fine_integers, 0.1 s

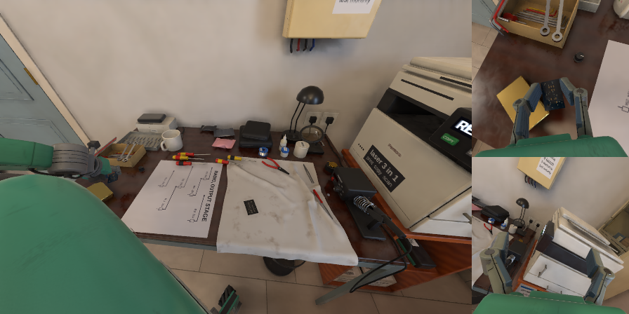R 459 -327 438, 84 54 -7, 53 -79 31, 116. L 169 704 79, 31 50 -81, 88 -47 4, 35. Base. Head 36 40. Camera 108 51 531, 62 45 -64, 59 -81 0
45873,-32675,43751,-19714,-9372,-20170,11600,16916,70415,7910,-23475,-14298,-7921,3482,0,0,0,6288,6986

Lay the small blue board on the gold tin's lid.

45871,-32690,43763,-19714,-9354,-20171,11600,12118,72399,6961,-22475,-15342,-7199,2964,7,14,0,6267,6989
